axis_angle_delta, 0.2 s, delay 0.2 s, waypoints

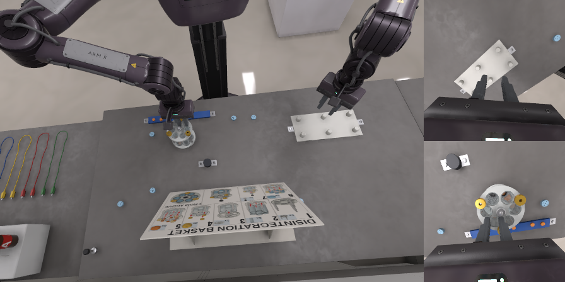R 349 -155 95, 0 0 -100, -17 -99 0, 17. L 420 337 157, 0 0 -100, -77 -64 0, 30. Base. Camera 746 -42 790, -40 -2 -92, 14 99 -9

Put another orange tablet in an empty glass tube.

right position: -2.3 -1.7 4.0; rotation: 0.11 -0.21 0.97 0.5; gripper: 2.2
left position: 0.1 0.0 0.0
base: 0.0 0.0 0.0
